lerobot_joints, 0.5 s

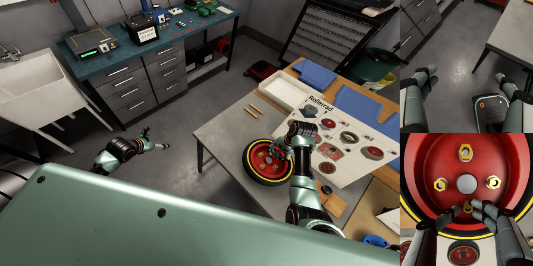R joints 14 9 85 9 -100 -54, 494 -293 89, 0 0 -100, 60 80 0, 19, tips 0 -19 146, 12 17 147, -12 18 147. L joints -32 35 127 21 -53 103, 402 300 151, 61 -11 -79, -18 -98 0, 107, tips 0 63 145, 12 -61 147, -12 -62 147. Torso joints 931. Base. Camera 118 16 797, 50 12 -86, 23 -97 0
{"right_j1.pos": 14.3, "right_j2.pos": 8.8, "right_j3.pos": 85.2, "right_j4.pos": 8.9, "right_j5.pos": -99.5, "right_j6.pos": -54.1, "right_grip.pos": 15, "right_thumb_x.pos": 0.0, "right_thumb_y.pos": -18.5, "right_thumb_z.pos": 145.8, "right_index_x.pos": 11.5, "right_index_y.pos": 17.2, "right_index_z.pos": 146.6, "right_middle_x.pos": -11.5, "right_middle_y.pos": 18.1, "right_middle_z.pos": 146.6, "left_j1.pos": -31.6, "left_j2.pos": 34.8, "left_j3.pos": 127.2, "left_j4.pos": 21.4, "left_j5.pos": -53.0, "left_j6.pos": 102.7, "left_grip.pos": 85, "left_thumb_x.pos": 0.0, "left_thumb_y.pos": 62.8, "left_thumb_z.pos": 145.5, "left_index_x.pos": 11.5, "left_index_y.pos": -61.3, "left_index_z.pos": 146.9, "left_middle_x.pos": -11.5, "left_middle_y.pos": -61.6, "left_middle_z.pos": 146.7, "t1.pos": 931.0, "forward.pos": 0.0, "left.pos": 0.0, "turn_left.pos": 0.0}

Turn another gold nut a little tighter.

{"right_j1.pos": 14.1, "right_j2.pos": 8.7, "right_j3.pos": 84.9, "right_j4.pos": 8.8, "right_j5.pos": -99.0, "right_j6.pos": -54.0, "right_grip.pos": 8, "right_thumb_x.pos": 0.0, "right_thumb_y.pos": -13.0, "right_thumb_z.pos": 145.9, "right_index_x.pos": 11.5, "right_index_y.pos": 12.7, "right_index_z.pos": 146.6, "right_middle_x.pos": -11.5, "right_middle_y.pos": 13.6, "right_middle_z.pos": 146.6, "left_j1.pos": -31.5, "left_j2.pos": 34.8, "left_j3.pos": 127.2, "left_j4.pos": 21.5, "left_j5.pos": -53.0, "left_j6.pos": 102.6, "left_grip.pos": 85, "left_thumb_x.pos": 0.0, "left_thumb_y.pos": 62.9, "left_thumb_z.pos": 145.4, "left_index_x.pos": 11.5, "left_index_y.pos": -61.3, "left_index_z.pos": 146.7, "left_middle_x.pos": -11.5, "left_middle_y.pos": -61.5, "left_middle_z.pos": 146.2, "t1.pos": 931.0, "forward.pos": 0.0, "left.pos": 0.0, "turn_left.pos": 0.0}
